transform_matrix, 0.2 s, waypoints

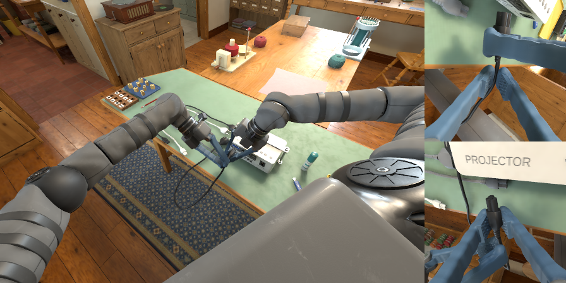R 382 -286 877, 25 34 -91, -81 -44 -39, 10. L 360 -245 893, -65 -39 -65, -51 -42 75, 4. Camera 86 -39 1422, 55 -32 -77, -50 -86 0
right matrix: 0.533 -0.808 0.252 0.382 -0.830 -0.441 0.342 -0.286 -0.165 -0.392 -0.905 0.877; gripper: 0.010
left matrix: 0.568 -0.509 -0.648 0.360 -0.820 -0.418 -0.390 -0.245 -0.072 0.753 -0.655 0.893; gripper: 0.004

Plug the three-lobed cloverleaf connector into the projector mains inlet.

right matrix: 0.487 -0.866 0.118 0.353 -0.862 -0.454 0.225 -0.299 -0.141 -0.211 -0.967 0.868; gripper: 0.000
left matrix: 0.553 -0.518 -0.653 0.332 -0.833 -0.373 -0.409 -0.255 -0.031 0.770 -0.638 0.882; gripper: 0.000
